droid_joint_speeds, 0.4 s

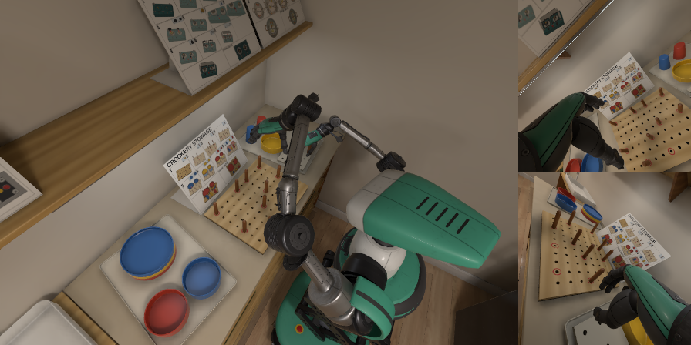R joints 12 72 15 102 105 -77 -40, 462 -377 1028, 10 12 -99, 64 76 16, 35, tips 15 22 124, 23 72 125, 7 72 126, -10 40 66, -21 39 60. L joints 137 5 -80 65 -91 101 -121, 485 -59 1326, 0 0 -100, -100 0 0, 96, tips 15 12 123, 21 -106 124, 4 -106 125, -13 -107 122, -28 -104 102. Torso joints 248. Base. Camera 190 495 1895, 34 -56 -75, -83 -55 4

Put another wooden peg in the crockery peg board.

[0.32, 0.07, -0.20, -0.78, 0.05, -0.16, -0.45, 0.63, 0.000, 0.000, 0.000, 0.000, 0.000, 0.000, 0.000, 0.000, 0.000, 0.000, 0.000, 0.000, 0.000, 0.000, 0.000, 0.00, 0.00, 0.00, 0.00, 0.00, 0.00, 0.00, 0.00, 0.000, 0.000, 0.000, 0.000, 0.000, 0.000, 0.000, 0.000, 0.000, 0.000, 0.000, 0.000, 0.000, 0.000, 0.000, 0.000, 0.000, 0.000, 0.000]
